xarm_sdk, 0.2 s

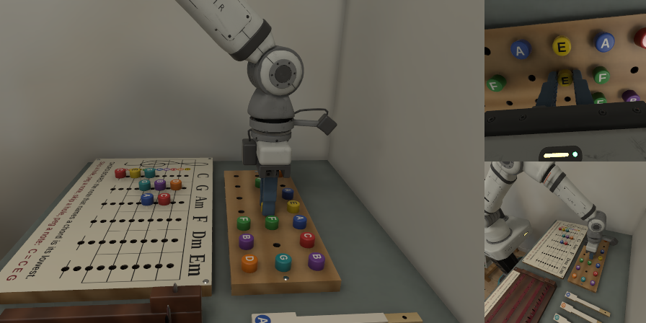R 659 100 15, 0 0 -100, 0 -100 0, 21. Camera 571 -434 305, 8 93 -37, 100 -7 2
arm.set_servo_cartesian([659.3, 100.2, 14.9, 179.9, 0.2, 0.0])
arm.set_gripper_position(159)

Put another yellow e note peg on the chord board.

arm.set_servo_cartesian([659.5, 100.2, 29.6, 180.0, 0.1, 0.0])
arm.set_gripper_position(90)
